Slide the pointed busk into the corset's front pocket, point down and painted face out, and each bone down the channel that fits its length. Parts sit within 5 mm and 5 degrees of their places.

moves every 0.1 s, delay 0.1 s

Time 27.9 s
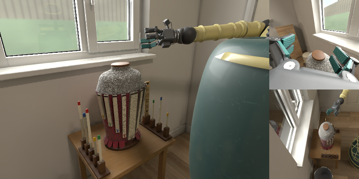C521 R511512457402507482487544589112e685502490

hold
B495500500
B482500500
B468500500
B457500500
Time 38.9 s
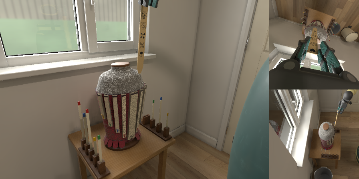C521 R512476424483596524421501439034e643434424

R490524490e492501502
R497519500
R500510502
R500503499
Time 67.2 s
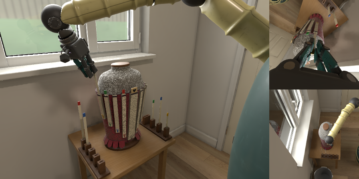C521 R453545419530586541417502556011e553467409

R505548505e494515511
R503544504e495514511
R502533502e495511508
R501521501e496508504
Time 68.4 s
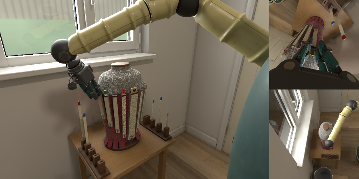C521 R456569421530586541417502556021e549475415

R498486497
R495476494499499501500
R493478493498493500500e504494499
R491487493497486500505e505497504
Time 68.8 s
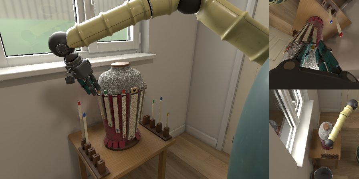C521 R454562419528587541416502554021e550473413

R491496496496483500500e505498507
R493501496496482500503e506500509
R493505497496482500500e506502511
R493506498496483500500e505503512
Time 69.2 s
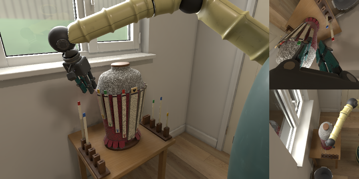C521 R450561417518589542405505530024e553472416

R494507498496483500500
R494508498496482500500
R495508498495482500500
R496508499495483501503e508507519
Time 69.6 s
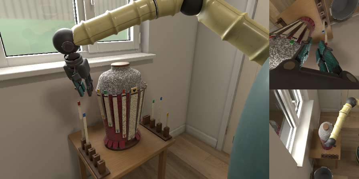C521 R448564416507592540400506503024e555473421

R496508500496483501500e508508519
R496509500496482500500e507509518
R496510499495482500500e507510518
R497510500495483500500e508510519
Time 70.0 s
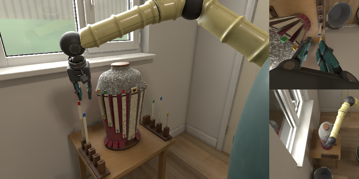C521 R446568416497594534403505475027e558477429

R498512501496483500500e507512519
R498514501496483501503e507514520
R498518500496483501500e506516519
R498521500496484500500e503518518
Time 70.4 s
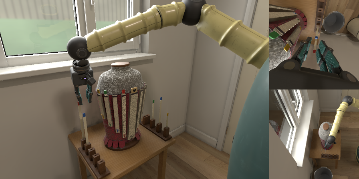C521 R445574416488596525413502451029e561482437

R498524501497489500500e500518514
R499523500498494500500e498514508
R500514499e498508503
hold
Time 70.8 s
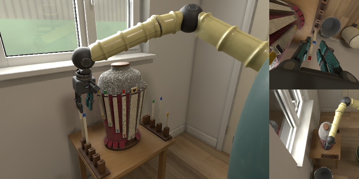C521 R444584416485597520421500438030e561489443

hold
hold
R500513500500500500497
R501525499500500500495e495510502
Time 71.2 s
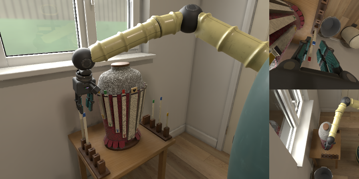C521 R444584416485597520421500439030e561490443

R501527499500500500505e494512502
R501521500e495510502
R500511499
hold
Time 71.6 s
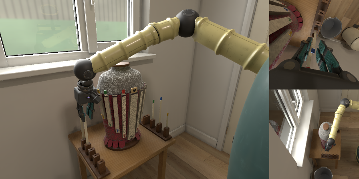C521 R444595416485597520421500438025e559494443

hold
R501499500500500500475
hold
hold
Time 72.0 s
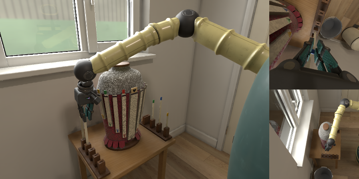C521 R444595416485597520421500439011e558494443

hold
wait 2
R500487500
R500472500e506488498
R500462500e509485498
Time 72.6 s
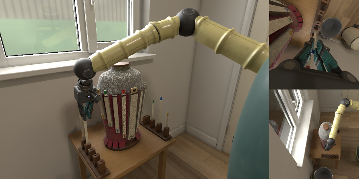C521 R444591416485597520421500438011e559493443

R500459500e509483497
R501457498500501500500e509480495
R504456496501503500500e509479493
R507455492501505500500e509476490
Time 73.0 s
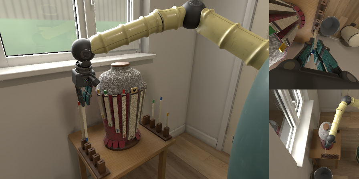C521 R445573415485597520420500439011e563485442

R510452490502508500500e510472486
R511451488502509500500e510471484
R511451487502509500500e510472483
R512451488502509500500e510472482
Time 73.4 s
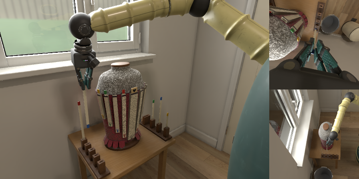C521 R449551411487596524414501449011e568474436

R512452488502509499500e510473481
R513451488502510499500e510474480
R514451489502510500500e512475481
R516452492502510500500e514476482
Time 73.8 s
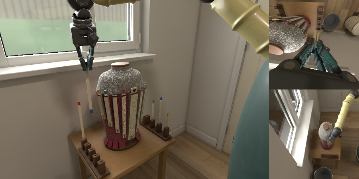C521 R455530406491595529407503462011e573461428

R519453494502510500500e515477483
R523454497502511500500e519478486
R527456501503511500500e522478489
R532461508503511500500e526480493
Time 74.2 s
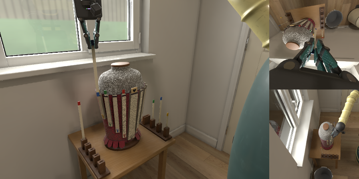C521 R464509404495594533403503478011e580451421

R533470512502510499500e528483498
R524494512501507499500e519492504
R512516509e509500507
R503519505e502503505
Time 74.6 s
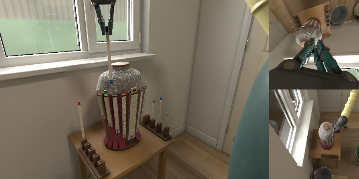C521 R476501408499593536401503490011e591444421

R501509501500501500500e500502503
R501503500
hold
hold
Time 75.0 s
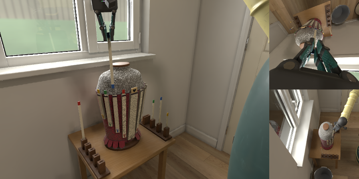C521 R476505409500593536400503491011e592445422

hold
hold
R501510501
R502520502500500499500
R502522503e498506508
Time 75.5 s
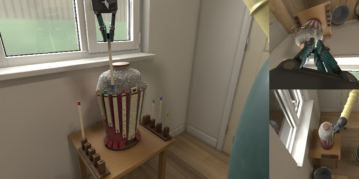C521 R476507409500593536400504491011e592445423

R501521503
R500524504
R500528503e497507508
R501537504e495510511
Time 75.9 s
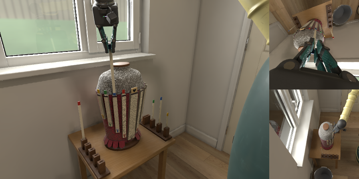C521 R477517411501593536401504491011e591447425

R501546506e493512512
R501550506e492514512
R501550505e490515512
R501549506e489515511
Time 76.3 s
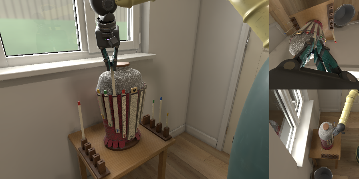C521 R477537413501593536401504491011e587453430

R501550506e489515510
R501545506e489515509
R501538504e490513507
R500528503e492510505
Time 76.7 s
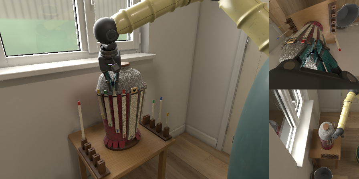C521 R478558416501593536401505491011e582459435

R501520502e495507504
R500509501
R500502500
hold
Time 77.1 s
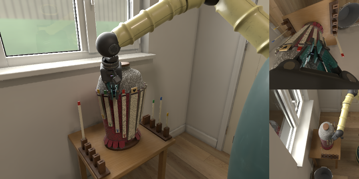C521 R478567417500593536401504491011e580462436

hold
R500501500499500500514
R500501500500500500510
hold
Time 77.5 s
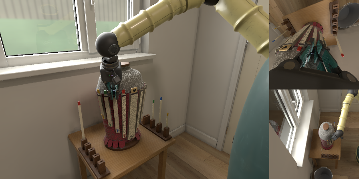C521 R478567417500593536401504491012e580463436

R500499499
R500497499
R500488496
R497477493499499500500e505494496
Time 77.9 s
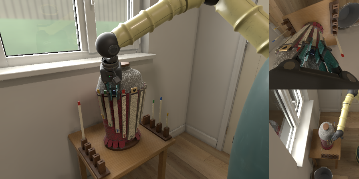C521 R478567417500593536401504491021e580462436

R485474489498495499504e498499497
R472481489497490499500e487506497
R460492491497486499500e479515499
R454500495496484500500e474523502
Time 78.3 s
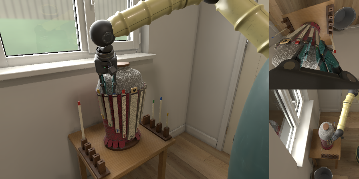C521 R472558412498594533402504483025e578462434

R455506503495484500500e475528506
R457509511495484500503e478530509
R460511520496483500500e481533512
R463513527496483501500e484534514
